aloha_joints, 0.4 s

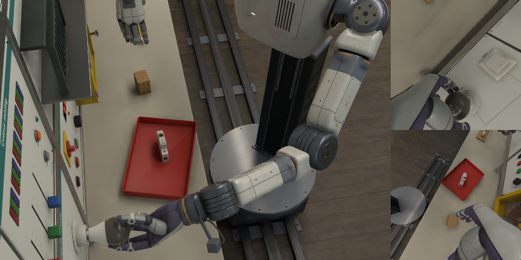R joints 4 140 -17 136 -41 44 157, 291 -326 249, -43 -19 -88, 67 59 -45, 96, tips 15 -12 123, 21 106 124, 4 106 125, -13 107 122, -28 104 102. L joints 49 9 -21 63 59 -43 135, 814 65 250, 66 -67 34, -35 13 93, 67, tips 15 -6 125, 24 -88 126, 7 -88 125, -10 -41 66, -21 -39 59. Torso joints 740. Base. Camera 1072 468 1225, -47 -36 -81, -61 79 0
[0.863, 0.153, -0.361, 1.102, 1.034, -0.745, 2.355, 0.69, 0.015, -0.006, 0.125, 0.024, -0.088, 0.126, 0.007, -0.088, 0.125, -0.010, -0.041, 0.066, -0.021, -0.039, 0.059, 0.072, 2.441, -0.290, 2.366, -0.720, 0.773, 2.746, 1.00, 0.015, -0.012, 0.123, 0.021, 0.106, 0.124, 0.004, 0.106, 0.125, -0.013, 0.107, 0.122, -0.028, 0.104, 0.102, 0.740, 0.000, 0.000, 0.000]

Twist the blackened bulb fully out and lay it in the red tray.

[0.864, 0.247, -0.578, 1.120, 0.855, -0.374, 1.822, 0.69, 0.015, -0.006, 0.125, 0.024, -0.088, 0.126, 0.007, -0.088, 0.125, -0.010, -0.041, 0.066, -0.021, -0.040, 0.060, 0.072, 2.441, -0.290, 2.365, -0.720, 0.773, 2.746, 1.00, 0.015, -0.012, 0.123, 0.021, 0.106, 0.124, 0.004, 0.106, 0.125, -0.013, 0.107, 0.122, -0.028, 0.104, 0.102, 0.740, 0.000, 0.000, 0.000]
